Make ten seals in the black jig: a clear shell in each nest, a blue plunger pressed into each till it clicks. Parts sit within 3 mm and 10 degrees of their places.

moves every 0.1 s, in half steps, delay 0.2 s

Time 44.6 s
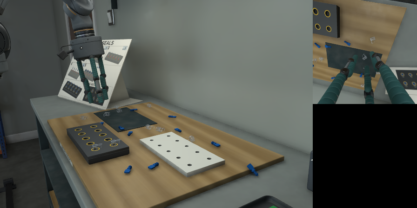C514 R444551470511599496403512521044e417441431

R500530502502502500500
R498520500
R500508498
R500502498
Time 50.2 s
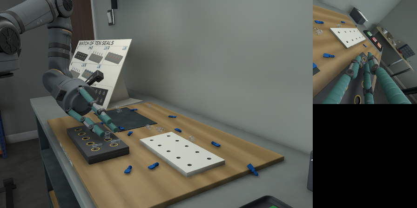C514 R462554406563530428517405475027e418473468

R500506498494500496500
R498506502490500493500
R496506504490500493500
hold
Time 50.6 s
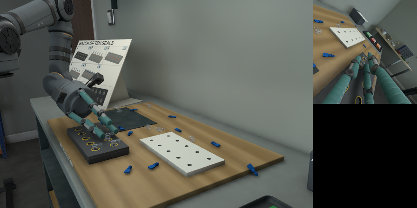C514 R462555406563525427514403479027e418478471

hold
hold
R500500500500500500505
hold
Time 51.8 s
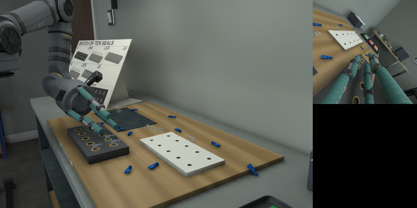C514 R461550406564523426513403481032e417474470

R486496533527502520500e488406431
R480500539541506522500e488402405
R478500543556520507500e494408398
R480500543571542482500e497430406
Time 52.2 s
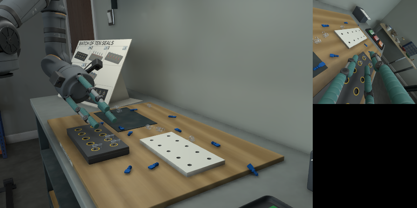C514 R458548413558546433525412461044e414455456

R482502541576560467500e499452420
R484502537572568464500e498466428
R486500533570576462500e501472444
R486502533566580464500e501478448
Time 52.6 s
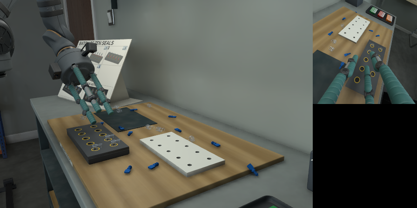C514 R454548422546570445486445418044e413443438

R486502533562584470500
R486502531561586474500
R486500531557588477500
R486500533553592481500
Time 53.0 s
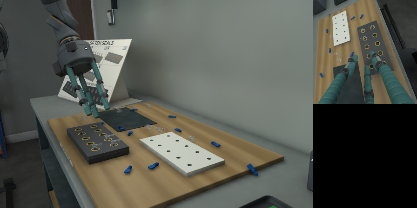C514 R450549429533584458427495432044e414438427

R486502533549594485500
R486502531547596489500
R486502531544598493500
R486502531538600500500
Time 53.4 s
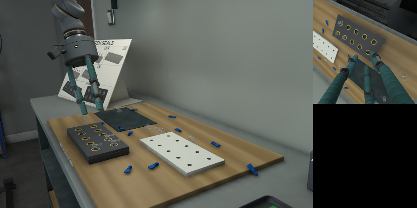C514 R447549436520594473402521500044e415436419

R486504531534600502500
R486504533530602506500
R486502531527604508500
R486502531521604509500e509512485
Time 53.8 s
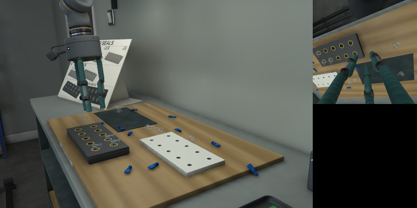C514 R444549443505599489432511572044e417436414

R484504531515604511500
R482502533511604511500
R486500533505602512500
R484502533501604512500
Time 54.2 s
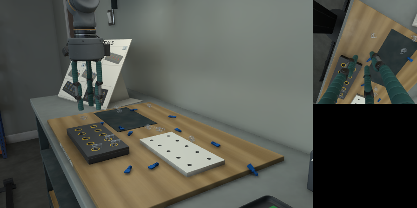C514 R440550450494600501505499600044e418438412

R484502531497604510500
R484500529492602506500
R486500527492602506500
R487500525492604506500
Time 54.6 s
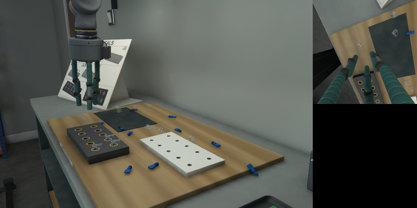C514 R437550457490599505574504567044e419439415

R491500519490604507500e497504510
R493500516490604507500e496510506
R493504514492596506500e498506508
R495508510492580504500e501504512
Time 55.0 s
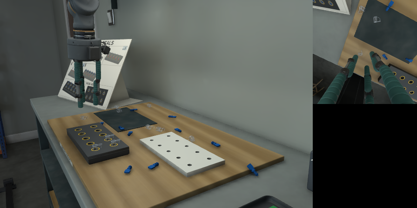C514 R435550461490599505599510493044e418440418

R496518508494556504500
R498528504498530502500
R500532500500512500500
R500530498
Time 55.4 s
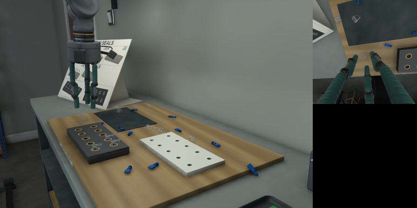C514 R434554463490599506586511451044e419441420

R500520500
hold
hold
hold
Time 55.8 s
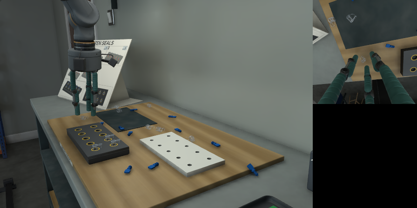C514 R434558463490599506586511450044e420443422

hold
R500502500500500500489
R502506498498502500500
R502510496498504500500
R502512498
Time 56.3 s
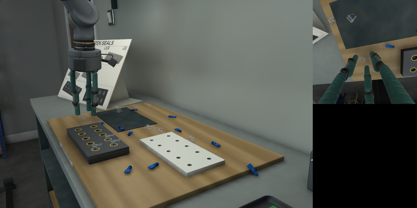C514 R434559463490599506586511450039e420443422

R500512498
R500510500
R500510500
R500508500
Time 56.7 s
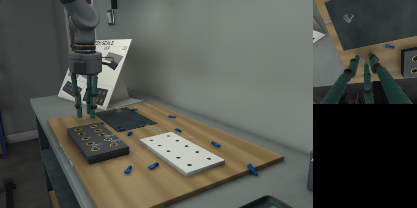C514 R434561462490599505585511449033e421445424

R500504500
hold
R500500500500500500493
hold
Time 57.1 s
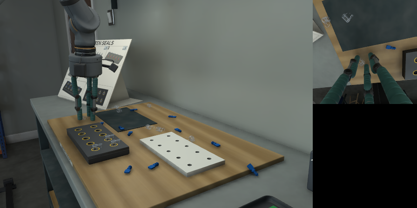C514 R434563462490599505585511448033e421445424

hold
hold
hold
hold
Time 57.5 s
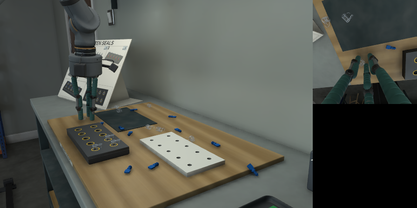C514 R434563462490599505585511448027e421445424

R500488500
R500474500
R500466500
R500464500500494500500
R502466498502476498500
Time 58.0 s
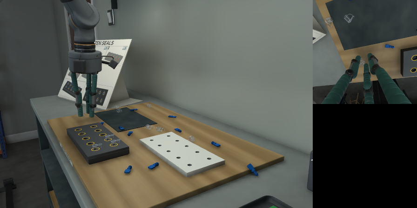C514 R434558462490599505585511448027e420443422

R502472494504454498500
R503484488506430498500
R505496486508410496500
R505502484508400494500
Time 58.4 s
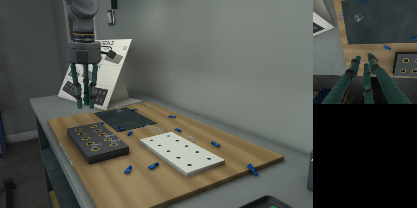C514 R435552461490599505597510480027e419440419

R507500480510396493500
R507500476510398495500
R508500473510398493500
R510500471508396494500
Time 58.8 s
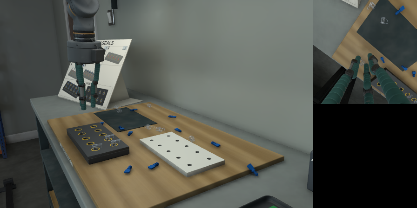C514 R436552457490599505584506554027e419439416

R510500467504396492500
R510500465502396492500e495502482
R510498463499396490500
R510496463495398490500
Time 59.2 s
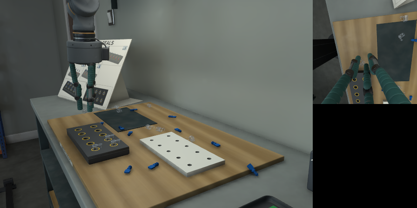C514 R438552450493600502521500598027e418438412

R508498465489398491500
R508498467483396491500
R508498465480396493500
R508498465476398495500
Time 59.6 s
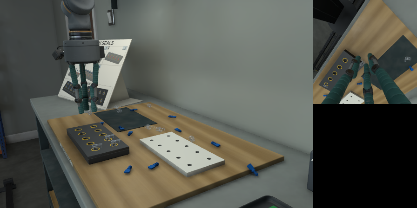C514 R440551442501600493445507583027e416437411

R510498465470398496500
R510496467466400500500
R508496467462400504500
R508498465460402508500
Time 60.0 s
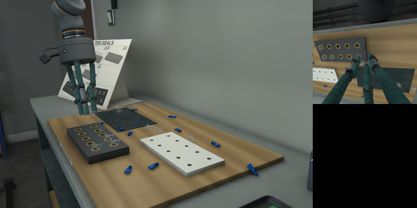C514 R443550434514597479403518518027e414435414

R508498465457404511500
R508498465453406515500
R508498467449408517500
R510498465445412521500e494514542
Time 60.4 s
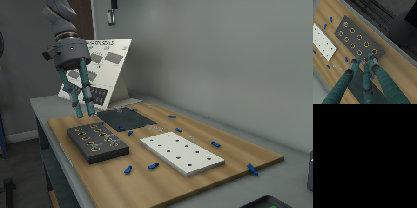C514 R444550427528589465417503444027e412436421

R508498465443416525500
R508498465440418530500
R510498467438420532500e495522550
R510498465434424534500e493532545
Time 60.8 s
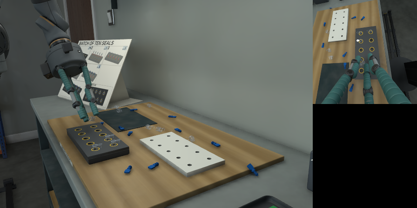C514 R447549419540578451472460413027e411439431

R508498459430432534500
R511498453429446524500
R515498451433462512500
R513498451448480493500
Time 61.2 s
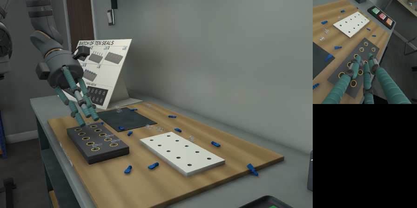C514 R449549410552559438525420445027e409447444

R509500455463494478500
R506508470479500479500
R505516484489500489500
R504518492496500496500
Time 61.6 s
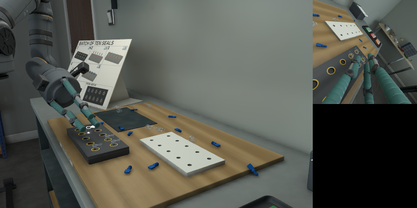C514 R452549401562532429520405475027e407466461

R500516498
R498510500
hold
Re499494450
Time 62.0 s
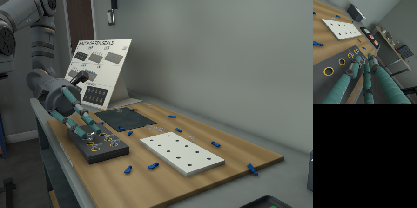C514 R452552400563529428518404477027e407472464

Re499494450
hold
hold
hold
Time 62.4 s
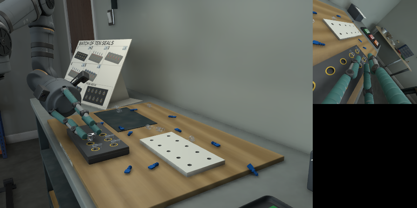C514 R452552400563530428518405476027e407471458

hold
hold
R500500498
hold
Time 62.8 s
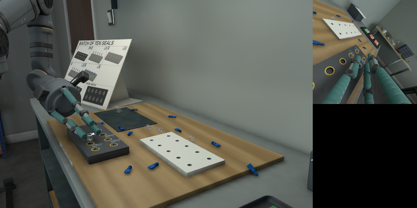C514 R452552400563530428518405476027e406471458

hold
R500504500
R500508500
R502508500
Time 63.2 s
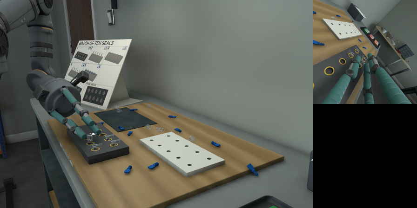C514 R452553400563530428518405476027e406472458

R502506500
R502504498498500498500
R500504498496500498500
R498506502492500494500
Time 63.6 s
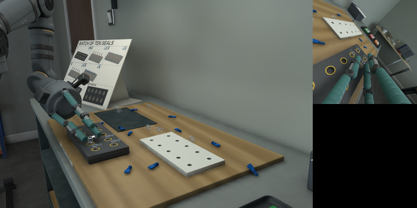C514 R453554400563529428518404477027e407474459

R498506504490500493500
R498504504492500494500
hold
hold
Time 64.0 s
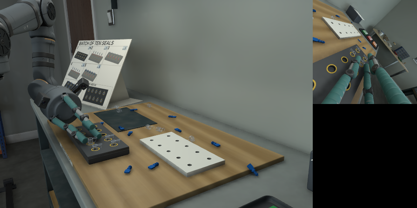C514 R452555401564522426514402483027e406481463

hold
R500500500500500500505
hold
hold
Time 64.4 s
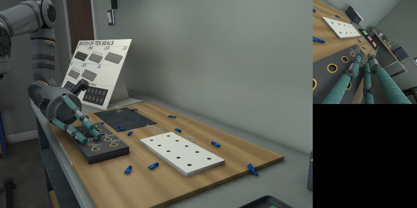C514 R452555401564521426514402483029e406481463

hold
R500492500
R500480500
R500472500
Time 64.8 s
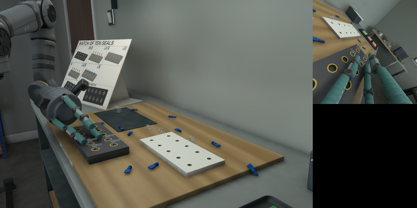C514 R452555401564521426514402483032e406480463

R500472504504500498500
R501478516514504495512
R502488538532508492500
R504496562548510491500
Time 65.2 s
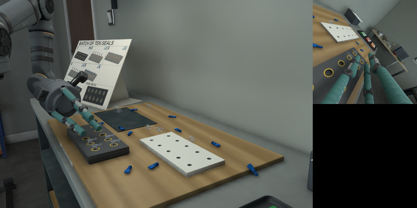C514 R452549402564524427512403478032e406472460

R503500580558514495500
R503500590562516500500e512420429
R508500596562518504500e516432425
R507500594560520506500
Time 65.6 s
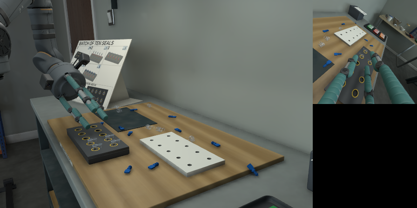C514 R453549419557552436505420440044e408454448

R507502594559522509500
R507502594557524511500
R507502594555528513500
R507502594555530515500
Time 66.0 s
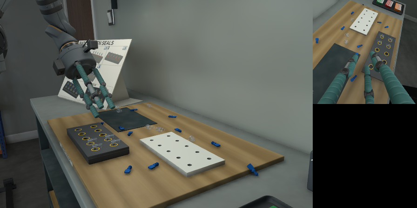C514 R454549440543579457496454411044e412444435

R507504594553532519500
R507504594551532521500
R507506594551534523500
R507508588548536525500
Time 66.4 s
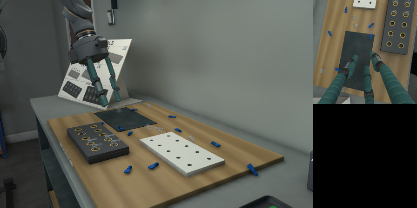C514 R455549460524596483476489404044e418442430

R506512570537538522500
R505520550527532516500
R502530526517520511500e520528499
R499534510e510524499
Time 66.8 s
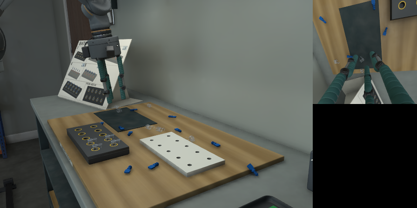C514 R456552476508600506451509413044e425445429

R498532500504502502500
R498522500
R498512498
R498504498
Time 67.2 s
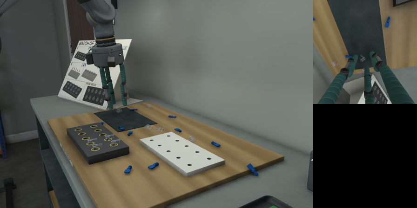C514 R456558477506599510447511416044e427449430

hold
hold
R500502500498498500489
R502506498498494500500
R506510498500490500500
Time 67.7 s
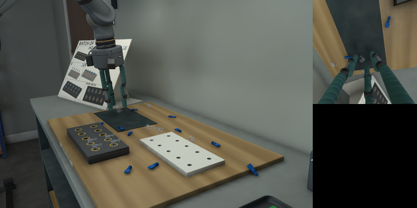C514 R456558477506599510448511416044e427449430

R506510498500490500500
R502510498
R500512500
R500512500
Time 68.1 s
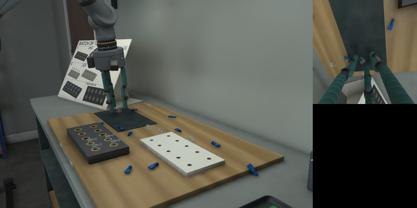C514 R457560477505599509453511412036e428450430

R500508500
R500506500
hold
hold
